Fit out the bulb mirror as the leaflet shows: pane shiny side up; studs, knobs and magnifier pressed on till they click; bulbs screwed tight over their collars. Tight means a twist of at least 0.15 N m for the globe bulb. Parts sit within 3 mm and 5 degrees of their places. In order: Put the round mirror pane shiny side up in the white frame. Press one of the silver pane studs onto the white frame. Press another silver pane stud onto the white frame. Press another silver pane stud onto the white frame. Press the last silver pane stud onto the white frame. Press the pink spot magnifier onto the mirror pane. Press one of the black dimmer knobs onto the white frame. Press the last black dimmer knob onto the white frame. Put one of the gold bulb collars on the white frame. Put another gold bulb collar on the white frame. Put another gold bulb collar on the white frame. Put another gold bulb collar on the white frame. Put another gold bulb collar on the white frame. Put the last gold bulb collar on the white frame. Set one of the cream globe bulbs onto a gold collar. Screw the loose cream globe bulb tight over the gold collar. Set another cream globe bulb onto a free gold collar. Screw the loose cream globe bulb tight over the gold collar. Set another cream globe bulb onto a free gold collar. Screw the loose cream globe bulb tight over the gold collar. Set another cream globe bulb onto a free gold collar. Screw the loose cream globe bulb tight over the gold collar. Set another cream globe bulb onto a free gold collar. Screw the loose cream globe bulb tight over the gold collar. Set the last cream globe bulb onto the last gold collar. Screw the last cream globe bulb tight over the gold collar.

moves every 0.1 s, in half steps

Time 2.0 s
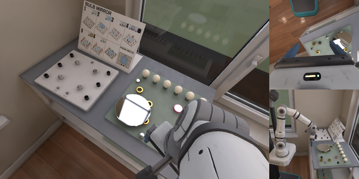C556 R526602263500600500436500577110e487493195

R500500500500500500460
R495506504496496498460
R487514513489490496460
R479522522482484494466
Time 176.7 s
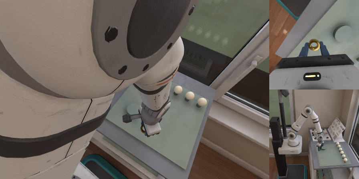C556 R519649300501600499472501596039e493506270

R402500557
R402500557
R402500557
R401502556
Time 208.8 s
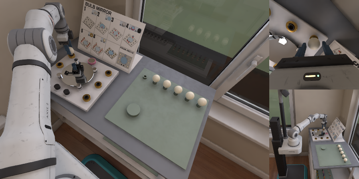C556 R411648418500600500481500598057e433568329

R556454481500464500500
R586474473500464500504
R596488470500464500500
R596496470499462498500
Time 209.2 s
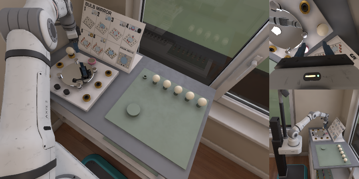C556 R426642413499600500455499589061e441552325

R596500470500462497500
R596500470499462498500
R597500468500462500500
R599500470500462500500
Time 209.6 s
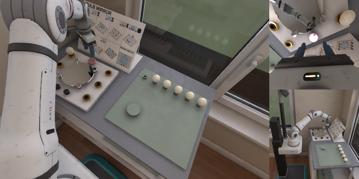C556 R447642406500600500432500573061e451543322

R599500470499462498500
R596500470499462498500
R596500470499462498500
R596498470500462500500
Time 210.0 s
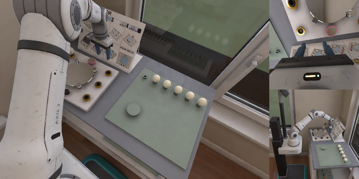C556 R465642401500600500416500554061e462537318

R597500468500462500500
R597500468500462497500
R596498470500462497500
R596498470499462498500
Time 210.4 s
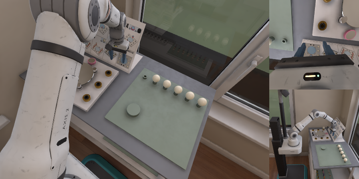C556 R486642394500600500404500528061e472534315

R597500471500462500500
R596500470500462500500
R596500470499462498500
R597500468499462498500
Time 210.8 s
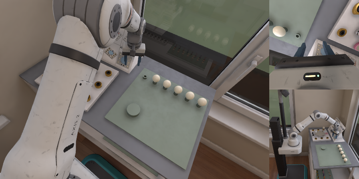C556 R509642387500600500400500497061e483534311

R597500468499464498500
R596500470500464500500
R596500470502462499500
R593510472500462497500
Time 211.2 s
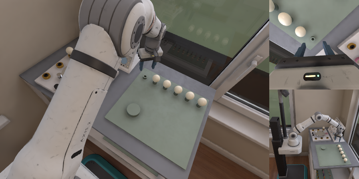C556 R530642380499600501405500470061e493535308

R584524474499464498500
R562536481500468500500
R532544489500476500500
R510536497499486498500
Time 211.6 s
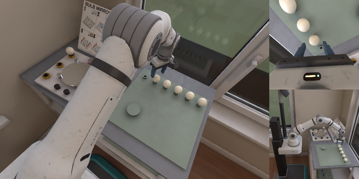C556 R543649376499600500414500449061e501541308

R500520500499494498500
R500506500502498499500
R499502498
hold
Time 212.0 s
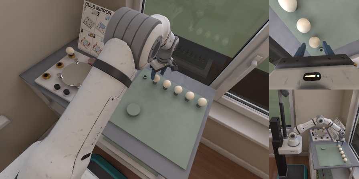C556 R543652376500600500416500446061e502542309

hold
hold
hold
R500512500
R499526498
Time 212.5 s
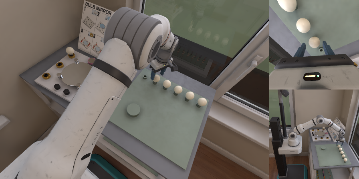C556 R543653376500600500416500446061e502543309

R499532498
R500524500
R500512500
R500504500
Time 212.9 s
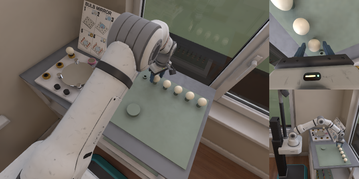C556 R543658376500600500416500446061e502545310

hold
R500500500500500500460
R500500500500500500460
R499500498500500500460
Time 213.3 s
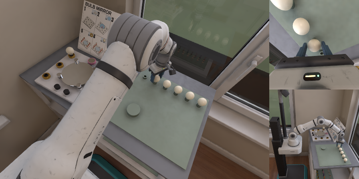C556 R543658376500600500416500446047e502546310

R499498498500500500460
R500498500500500500460
R500500500500500500490
R500484500500494500490
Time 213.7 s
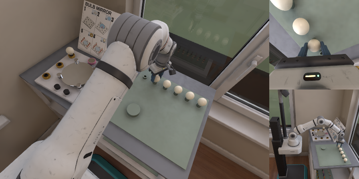C556 R543658376500600500416500446044e502546310

R497454500500484500490
R486428501500474500500
R467416503500466500500
R444428506498462501500
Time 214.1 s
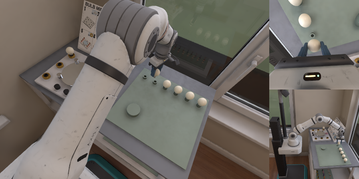C556 R538643377500600501429501430044e499538307

R421450510498462501500
R408474512500464500500
R403490513500464500500
R400498513500462500500
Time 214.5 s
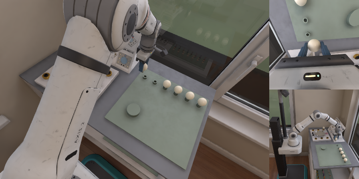C556 R521638379500600500448500415044e488530306

R399500514500462500500
R398500513500464500500
R400498513500464500500
R400498513500462500500
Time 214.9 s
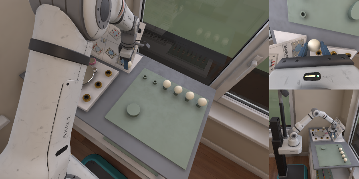C556 R497638382501600500477500403044e477527307

R400500513498462501500
R400500513498464501500
R400500513500464500500
R399498514501462502500
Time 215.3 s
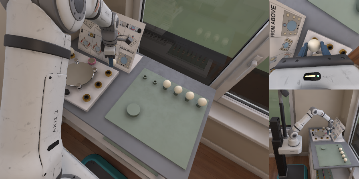C556 R476638385501600500504500400044e467526309

R399498514501462502500
R400500513500464500500
R400500513500464500500
R400500513500462500500
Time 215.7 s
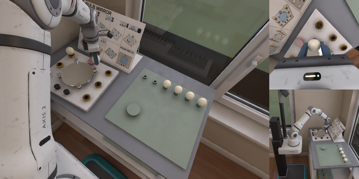C556 R455638388501600500531500405044e456526310

R400500513500462500500
R399500514500464500500
R399498514501464502500
R400498513500462503500
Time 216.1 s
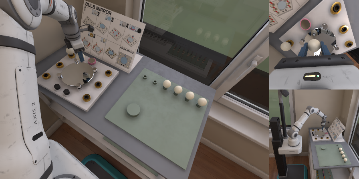C556 R433638391500600500556500417044e446529312

R400500513498462501500
R399500514500464500500
R399500514501464502500
R405504512501464502500
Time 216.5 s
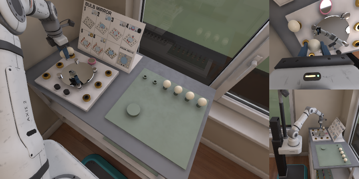C556 R414638394500600500574500433044e435534314

R410516513500466500500
R429528511500470500500
R458536505501476502500
R484530502501486502500
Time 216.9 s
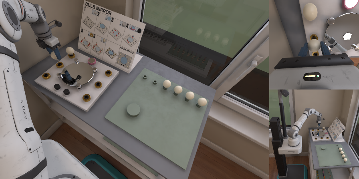C556 R399645396500600500588500452044e427542317

R494518499500494500500
R497508500500498500500
hold
hold
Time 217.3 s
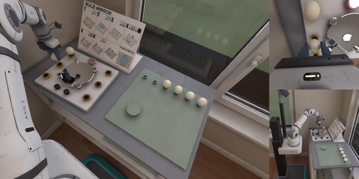C556 R399646396500600500589500454044e426544317

hold
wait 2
R502508499
R503518498
R503520498
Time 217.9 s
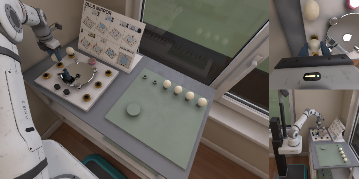C556 R399648395500600500589500454044e426544318

R501516502
R500516500
R500516500500508500500
R500510500500544500500
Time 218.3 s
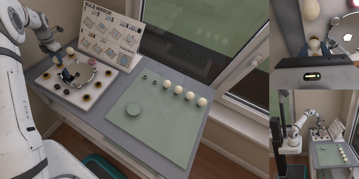C556 R399651395500600500588500452044e426546319

R502506499500584500500
R502506499500606500500
R502506499498610501500
R502506499498612501500
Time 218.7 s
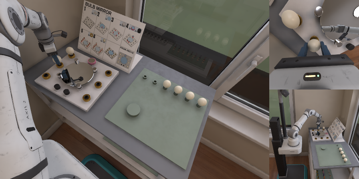C556 R399651395500600500537500407044e426546319

R502506499500612500500
R502506499500610500500
R502506499500610500500
R502506499500612500500
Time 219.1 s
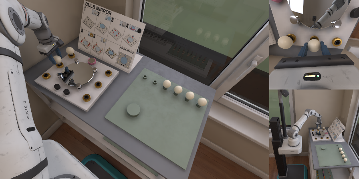C556 R399651395500600500468500405044e426546319

R502506499500612500500
R502506499500610500500
R502506499500610500500
R502506499501610502500
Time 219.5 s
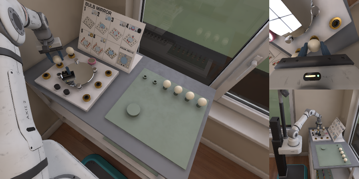C556 R399651396500600500406500467044e426546319

R502506499500612503500
R502506499498612501500
R502506499498610501500
R502506499500610503500
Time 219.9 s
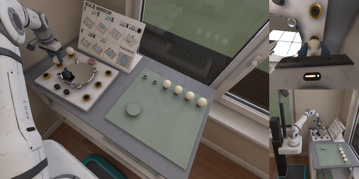C556 R399652396500600500407500536044e426546319

R502506499500612503500
R502506499500612503500
R502506499500610500500
R502506499500610500500
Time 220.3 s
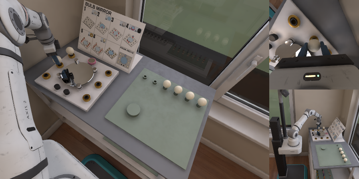C556 R399652395500600500471500596044e426547319

R502506499501612502500
R502506499501612502500
R502506499500610500500
R502506499500610500500
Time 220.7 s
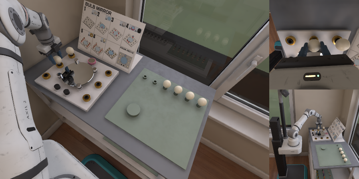C556 R399652395500600500549500587044e426546319

R502506499500604500514
R502506499500568500500
R500504500
R500496500500504500500
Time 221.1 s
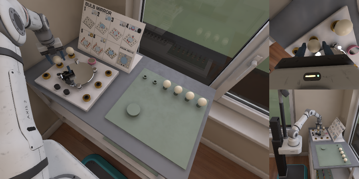C556 R399653395500600500584500554058e426547319

R500496500500492500500
R500498500500454500500
R500500500500412500500
R500500500500392500500
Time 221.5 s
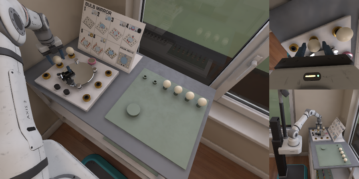C556 R399652395500600500563500578058e426546319

R500500500500388500500
R500498500502388499500
R500498500502388499500
R500500500500386500500
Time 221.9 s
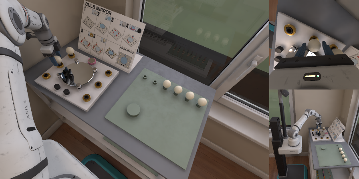C556 R399652395500600501486499599058e426546319

R500500500499386498500
R500500500499388498500
R499500498500388500500
R500500500500388500500
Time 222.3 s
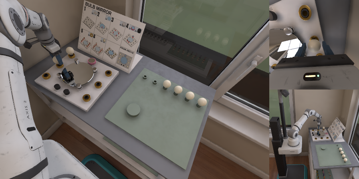C556 R399652395500600500417500556058e426547319

R500500500502388499500
R500500500502388499500
R499500498499388498500
R500498500499388498500
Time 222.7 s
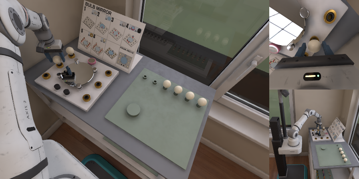C556 R399652395500600500403500477058e426547319

R500500500500388500500
R502500499500386500500
R500500500502386499500
R500498500502388499500
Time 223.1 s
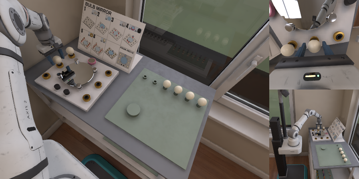C556 R399652395500600500452500413058e426546319

R500498500500388500500
R500500500499388498500
R500500500502388499500
R499500498500388500500
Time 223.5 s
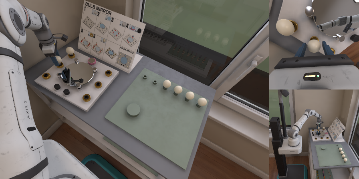C556 R399652395500600500531500405058e426546319

R500498500500388500500
R501500502500388500500
R500500500502388499500
R500500500502388499500
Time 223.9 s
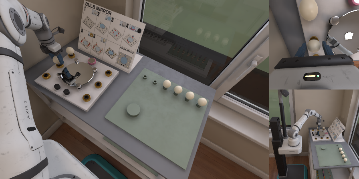C556 R399652395500600500591500459058e426547319

R499500498500394500460
R500500500500430500460
R500498500500468500460
R500498500500492500460
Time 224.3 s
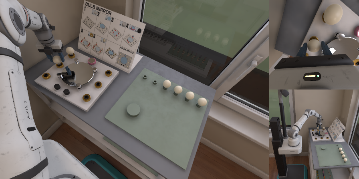C556 R399652395500600500600500509050e426547319

R500500500500498500460
R502500499500500500490
R502500499500500500490
R502500499500502500490
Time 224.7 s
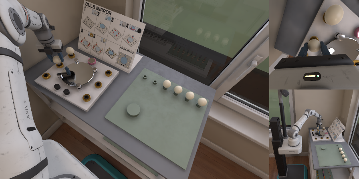C556 R399652395500600500599500512043e426546319

hold
hold
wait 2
R502500499500546500500
R502500499500592500500
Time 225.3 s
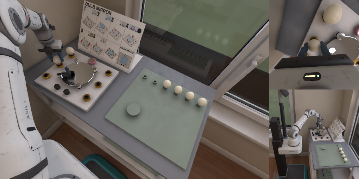C556 R399652395500600500600500499043e426546319

R502500499500612500500
R502500499500614500500
R502500499500614500500
R502500499501616502500
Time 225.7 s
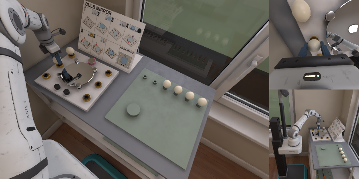C556 R399652395500600500568500426043e426547319

R502500499501616502500
R502500499501614502500
R502500499501614502500
R502500499501616502500
